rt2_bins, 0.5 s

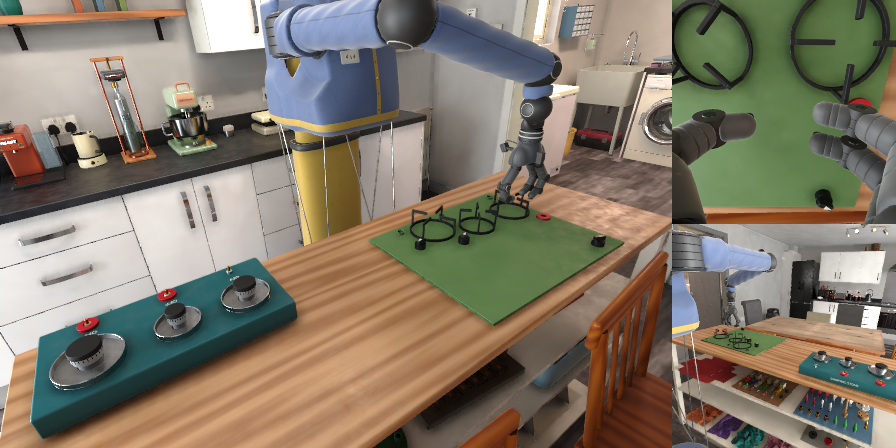R 717 147 98, -1 -1 -100, 10 99 -1, 48, tips 0 -36 158, 15 34 160, -15 34 160. Base. Camera 1282 -838 584, -76 46 -47, 55 83 -7

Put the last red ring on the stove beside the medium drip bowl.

0 148 204 96 127 128 130 175 128 128 128 128 128 128 128 128 128 128 128 128
